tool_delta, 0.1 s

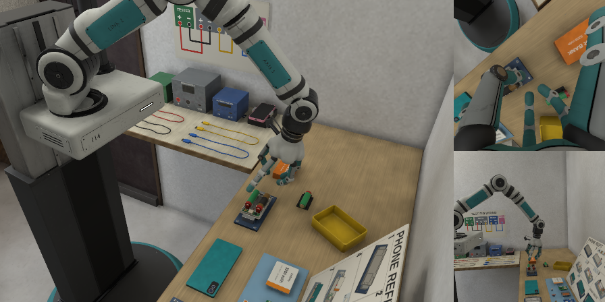R 142 697 848, -19 98 10, 87 22 -45, 32, tips 0 -24 146, 111 -36 130, 14 19 146, -14 19 146, -111 -36 130. Base. Camera 781, 0 59 81, 100 0 0

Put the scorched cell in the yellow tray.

R454502502510499500492t500506498i500500501m497495498r503496498l500500501 B500500500
